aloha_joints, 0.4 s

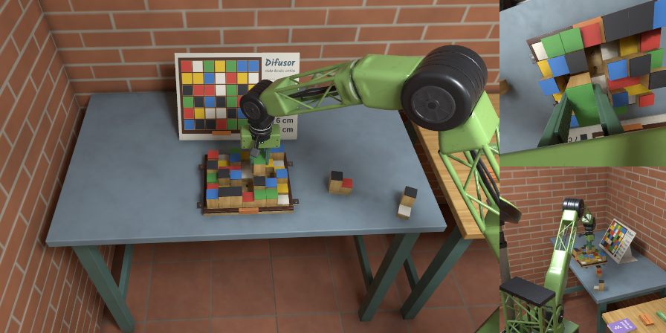R joints -17 38 87 0 55 -128, 887 255 116, 0 0 -100, 57 82 0, 34. Torso joints 541. Base. Camera 221 805 1074, 52 -41 -75, -61 -80 1
[-0.299, 0.665, 1.522, 0.000, 0.952, -2.240, 0.33, 0.541, 0.000, 0.000, 0.000]

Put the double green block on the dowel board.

[-0.299, 0.672, 1.532, 0.000, 0.935, -2.240, 0.23, 0.541, 0.000, 0.000, 0.000]
